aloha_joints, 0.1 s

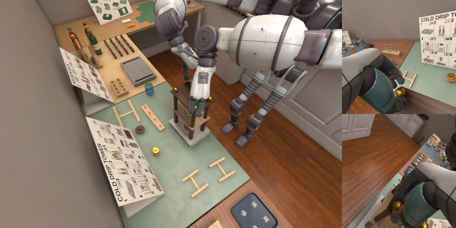R joints 126 48 -96 100 126 -66 -53, 674 -108 331, 2 0 -100, -14 99 -1, 30, tips 21 33 154, 34 84 154, 9 84 154. L joints 137 22 -110 98 78 -95 121, 758 30 331, 0 -2 -100, -67 -74 1, 31, tips 22 -33 153, 34 -84 154, 9 -84 154. Torso joints 468. Base. Camera 1063 317 861, -31 -49 -82, -81 58 -4
[2.395, 0.386, -1.911, 1.718, 1.363, -1.656, 2.108, 0.26, 0.022, -0.033, 0.153, 0.034, -0.084, 0.154, 0.009, -0.084, 0.154, 2.197, 0.836, -1.677, 1.740, 2.193, -1.155, -0.918, 0.25, 0.021, 0.033, 0.154, 0.034, 0.084, 0.154, 0.009, 0.084, 0.154, 0.468, 0.000, 0.000, 0.000]

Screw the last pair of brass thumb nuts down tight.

[2.416, 0.284, -1.968, 1.590, 1.537, -1.785, 2.383, 0.15, 0.021, -0.038, 0.153, 0.034, -0.074, 0.154, 0.009, -0.074, 0.154, 2.157, 0.746, -1.633, 1.616, 2.296, -1.391, -1.254, 0.15, 0.021, 0.039, 0.154, 0.034, 0.077, 0.154, 0.009, 0.075, 0.154, 0.468, 0.000, 0.000, 0.000]
